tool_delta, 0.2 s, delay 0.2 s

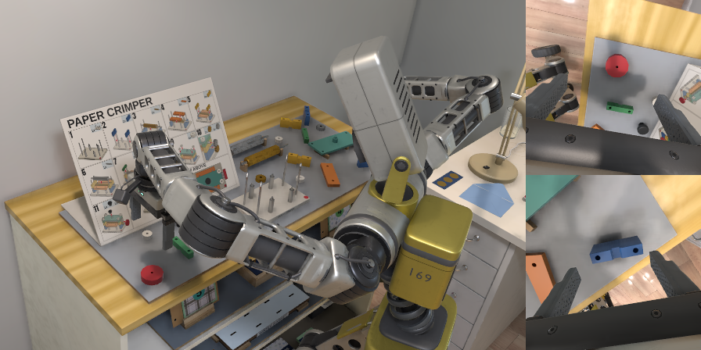R 435 936 1573, 0 100 -1, 96 0 28, 88. L -153 848 1003, 0 100 0, -67 0 74, 110. Base. Camera 1016, 6 56 82, 99 -10 0

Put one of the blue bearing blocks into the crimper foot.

R507508507500501502500 L500500500500500500500 B500500500
